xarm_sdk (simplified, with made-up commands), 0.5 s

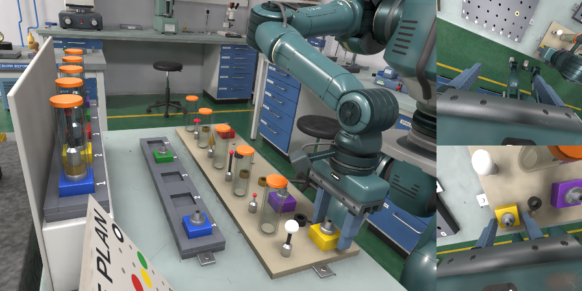R 401 67 886, 0 0 -100, -15 -99 0, 52. L 370 251 1159, 0 0 -100, 0 -100 0, 110. Base. Camera 794 304 1213, -49 -76 -42, -86 51 8
right.set_servo_cartesian([400.6, 67.1, 886.1, -179.9, 0.2, -8.4])
right.set_gripper_position(404)
left.set_servo_cartesian([370.4, 250.6, 1159.0, 180.0, 0.0, 0.0])
left.set_gripper_position(850)
base.move(0.0, 0.0, 0.0)

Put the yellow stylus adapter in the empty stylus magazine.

right.set_servo_cartesian([402.3, 64.6, 898.4, -179.9, 0.2, -8.4])
right.set_gripper_position(259)
left.set_servo_cartesian([370.5, 250.5, 1158.9, 180.0, 0.0, 0.0])
